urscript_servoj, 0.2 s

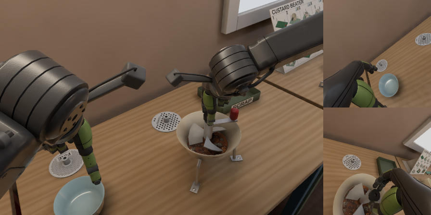R joints 130 29 -117 110 -95 87 -68, 481 -144 197, 1 1 -100, 80 -60 1, 32, tips 15 23 124, 24 70 125, 6 70 125, -10 40 63, -21 39 58. L joints 107 46 -72 111 78 -98 62, 470 174 281, 0 0 -100, -100 0 0, 96, tips 15 12 123, 23 -106 124, 6 -106 125, -10 -40 66, -21 -39 60. Torso joints 283. Base. Camera 161 184 590, 67 -39 -62, -55 -83 -7
servoj([2.2671, 0.4995, -2.0369, 1.9254, -1.6520, 1.5144, -1.1819]) # right
rq_move(170) # right
set_thumb([0.015, 0.023, 0.124]) # right
set_index([0.024, 0.070, 0.125]) # right
set_middle([0.006, 0.070, 0.125]) # right
set_ring([-0.010, 0.040, 0.063]) # right
set_little([-0.021, 0.039, 0.058]) # right
servoj([1.8703, 0.8054, -1.2620, 1.9313, 1.3668, -1.7046, 1.0754]) # left
rq_move(0) # left
set_thumb([0.015, 0.012, 0.123]) # left
set_index([0.023, -0.106, 0.124]) # left
set_middle([0.006, -0.106, 0.125]) # left
set_ring([-0.010, -0.040, 0.066]) # left
set_little([-0.021, -0.039, 0.060]) # left
set_torso([0.283])
set_base([0.000, 0.000, 0.0000])

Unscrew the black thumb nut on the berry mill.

servoj([2.2324, 0.3440, -2.0533, 1.7272, -1.4600, 1.7222, -0.8405]) # right
set_ring([-0.010, 0.040, 0.064]) # right
set_little([-0.021, 0.039, 0.060]) # right
servoj([1.8693, 0.8064, -1.2621, 1.9328, 1.3664, -1.7033, 1.0763]) # left
set_ring([-0.010, -0.041, 0.066]) # left
set_base([0.000, 0.000, -0.0002])
